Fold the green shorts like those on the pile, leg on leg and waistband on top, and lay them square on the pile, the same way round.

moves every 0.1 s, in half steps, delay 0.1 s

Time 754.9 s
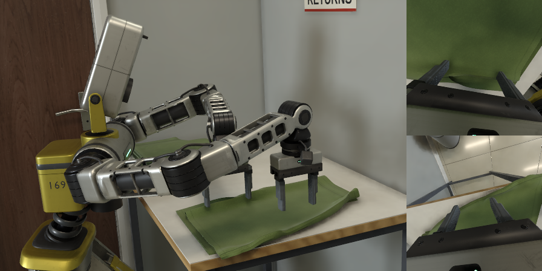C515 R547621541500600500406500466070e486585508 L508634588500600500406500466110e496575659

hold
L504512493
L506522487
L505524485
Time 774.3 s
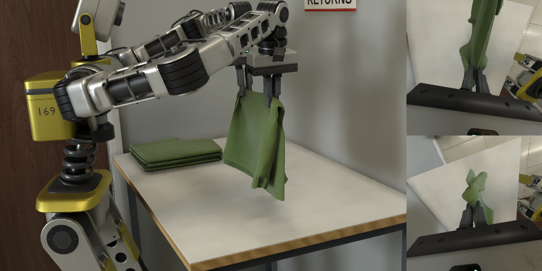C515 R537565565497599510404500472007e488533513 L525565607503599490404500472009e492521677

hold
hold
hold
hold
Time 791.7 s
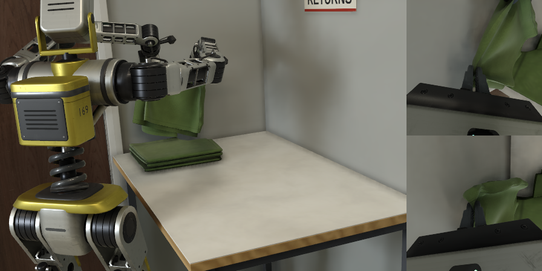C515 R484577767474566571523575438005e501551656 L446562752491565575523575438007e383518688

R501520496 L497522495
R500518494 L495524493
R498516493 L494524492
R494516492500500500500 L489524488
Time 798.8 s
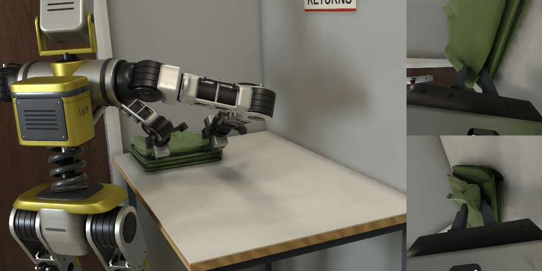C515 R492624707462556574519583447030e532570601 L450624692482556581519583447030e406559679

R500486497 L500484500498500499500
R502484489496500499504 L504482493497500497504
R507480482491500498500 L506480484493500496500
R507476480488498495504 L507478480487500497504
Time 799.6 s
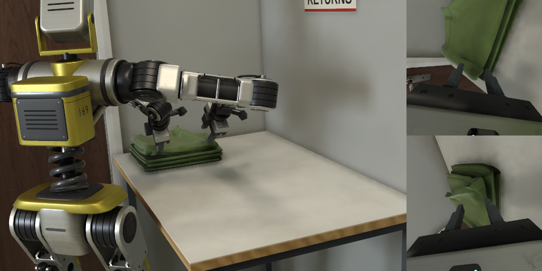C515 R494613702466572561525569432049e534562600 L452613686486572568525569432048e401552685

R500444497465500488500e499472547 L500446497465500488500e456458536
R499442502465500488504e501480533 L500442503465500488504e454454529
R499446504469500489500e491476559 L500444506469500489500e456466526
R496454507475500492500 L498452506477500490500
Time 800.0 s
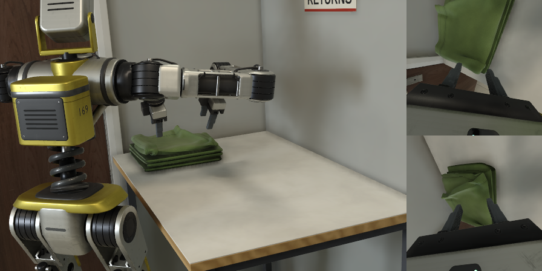C515 R494602701473586544530551419057e533559608 L452602686493586550530550419056e393545690

R498462506482500493500 L498464506484500494500
R499474502488500495500 L499474504490500496500
R499488502
R500496503
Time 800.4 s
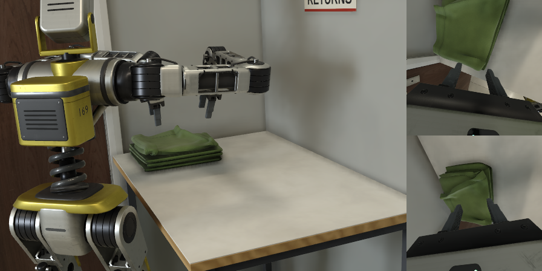C515 R494595702477592533532539414057e531554617 L452594687497592540532539414056e387542693

L500500500
L500500500
R500500497500500500506 L500500500500502500506
R501496490498500499500 L494496500500512503500
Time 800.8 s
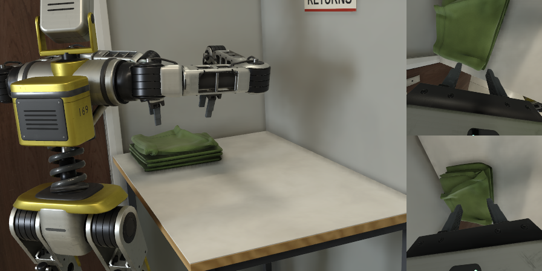C515 R494594702477592533532539414057e531554617 L452594687497592540531539413063e387542693

R500492482498500499512 L487492500498524506506
R500488476497502497500 L483490498498530506500
R499486470495502496507 L483490498499530507507
R500482466495502496500 L483490501499530507500
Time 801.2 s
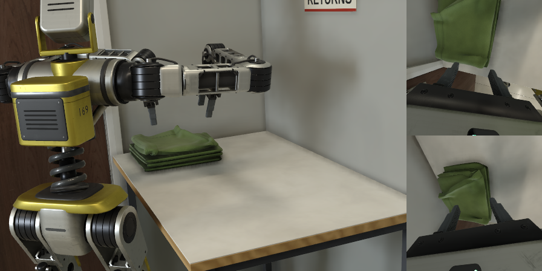C515 R494592698479592532531537413076e532553615 L449593687500592540514539409076e384540694

R501480462494502498507 L484490500499532507507
R500480457494502498500 L483492498499534507500
R500478455494502498507 L481492497499532507507
R501476453494504495500 L482492500499532507500
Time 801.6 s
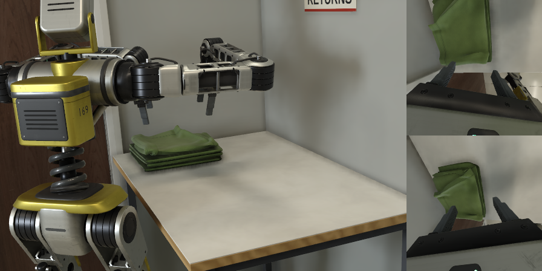C515 R494588690481594528531533411090e533551611 L446591687505592538490539408090e378539696

R501476450494504495507 L482492500499534507507
R499476449493502496500 L482494500499534507500
R501474450493502496507 L483494498499534507507
R501474450493502496500 L483496498498534506500
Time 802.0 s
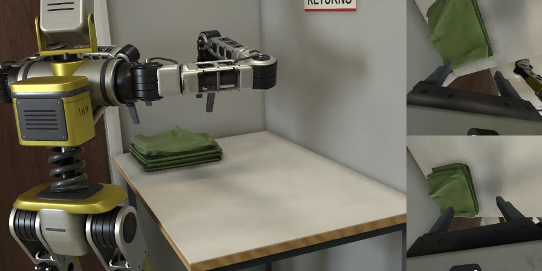C515 R494583679485596525530528409104e535549605 L442589687510593536465537414104e372537698

R500474448494504495507 L480496499498534506507
R499474449494504495500 L480496499498536509500
R501476450493502496500 L480496499498536509500
R501478453493502496500 L480498499499536507500
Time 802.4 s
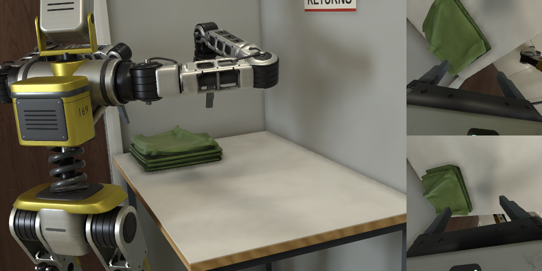C515 R494577668489597521528523407110e535547599 L437588686514594532441533426110e365537699

R500478455493502496500 L480498499499536507500
R500478457493502496500 L480498499499536507500
R501480459495504496500 L480500499499536507500
R500482463495502496500 L482500500501534508500
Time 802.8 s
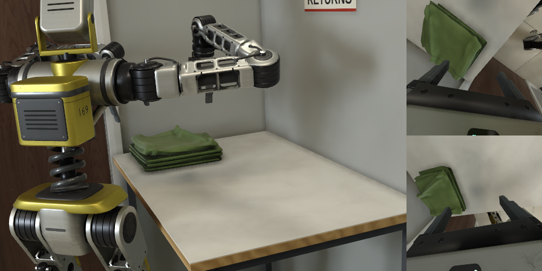C515 R494572658492598516527518405110e535545594 L433588686517595527422529445110e358537700

R499484467494502498500 L482500500503534508500
R501486474 L482500500508534507500
R500488479497502497500 L480502501510534506500
R499494486 L480502501512534505500
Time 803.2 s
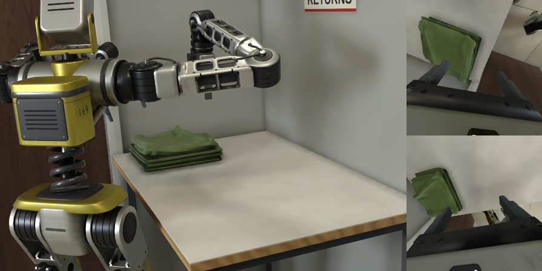C515 R494569652495599514526515405110e535545591 L429588686518595526409526468110e353537700

L480502504512532505500
L482504503510532506500
L482504503510532506500
L480506501510532506500
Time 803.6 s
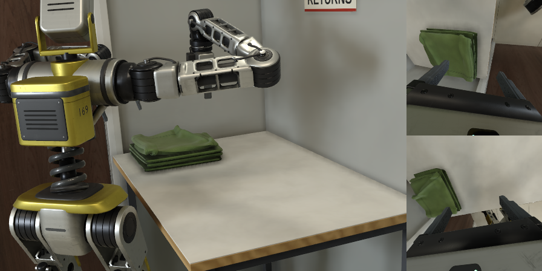C515 R494568650495599513526514404110e535544590 L425589686521593529403524494110e348537699

L480506501512532505500
L483506501512532505500
L483506501510532506500
L482508503510532506500
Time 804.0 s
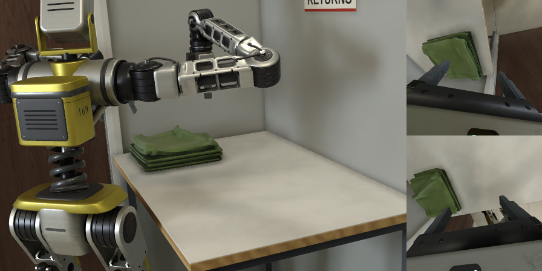C515 R494568650495599513526514404110e535544590 L421590687525592531404519520110e342538699

L482510503510532506500
L483510501510532506500
L483508501509530505500
L483508501510530504500
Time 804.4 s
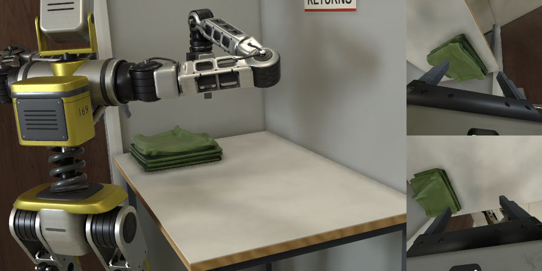C515 R494568650495599513526514404110e535544590 L417592687528590532411512544110e336539697

L485510503510528504500
L486512501510528506500
L486512501510528506500
L485510503509528505500e471498488
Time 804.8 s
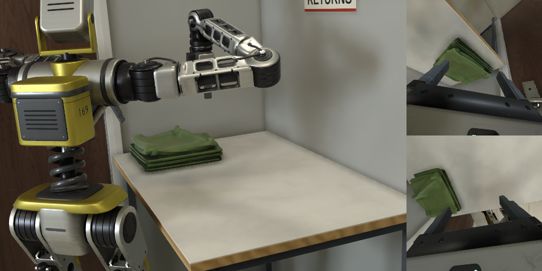C515 R494568650495599513526514404110e535544590 L414594687532589532423505563110e329540696

Re500494494 L485510503507526504500
L492506501506516502500
hold
hold
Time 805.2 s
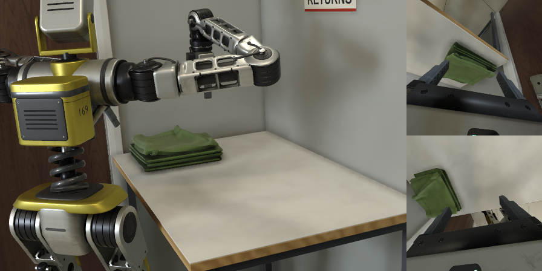C515 R494568650496599513526514404110e535543590 L411596688535588532433500574110e324540693

hold
R489506528503498503490
R480512557506498502480
R476516574509498502500
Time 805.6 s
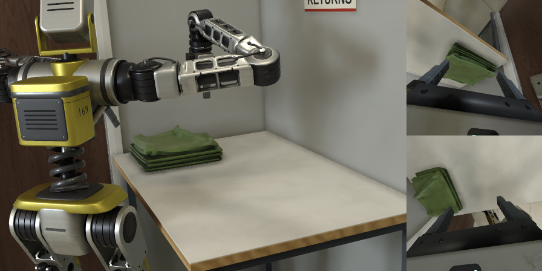C515 R492570656494599515526516405090e535543595 L411596688535588532433500574110e324540694

R470518580510498504490
R468520586513498503500
R467524593513498503490
R465526599513498503500
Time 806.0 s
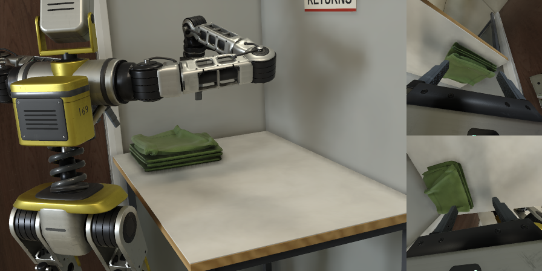C515 R486573672492597522527523407070e534544606 L411596688535588532433500574110e324540694

R463528600515498505490
R463528600516498503500
R463530600517498504490
R463532600517496504500
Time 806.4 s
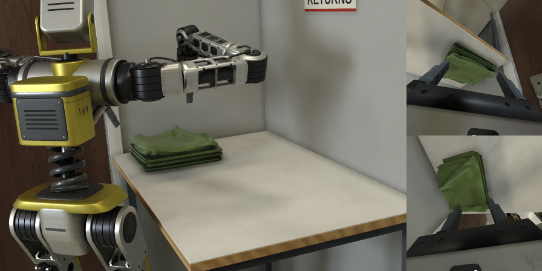C515 R477580696488594532528534410050e528548625 L411596688535588532433500574110e324540694

R465534599517496504490e470514556
R467534596517498504500
R470534590517498504490
R472538584517496504500
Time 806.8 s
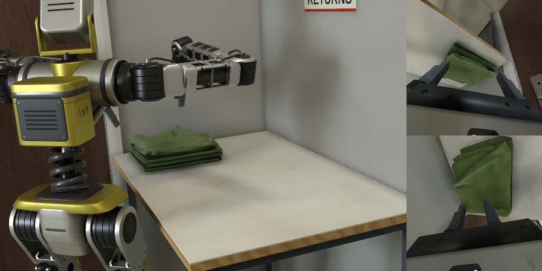C515 R470588717484589543529545416030e521552637 L411596688535588532433500574110e324540694

R473538580517496504490
R474538573515498505500
R476538567513500503480
R480538562509500502500
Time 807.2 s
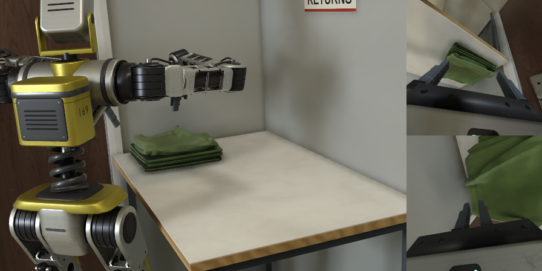C515 R464596733481584551529554421000e514558645 L411596688535588532433500574110e324540694

R482538558507500501500
R484538552507500501500
R486538546506500502500
R489536541506500502500
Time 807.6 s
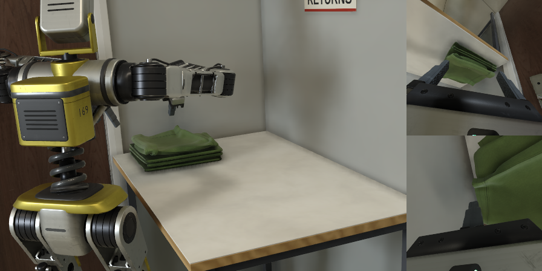C515 R461604743480582554528558423000e508561650 L411596688535588532433500574110e324540694

R490534536
R491532532504500501500
R492530528504500501500
R494528522
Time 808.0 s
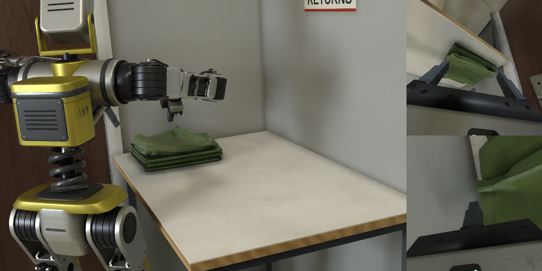C515 R458611751479580556528560425000e501565654 L411596688535588532433500574110e324540694

R498524517503500500500
R507516514
R518510510502502501500
R522510508
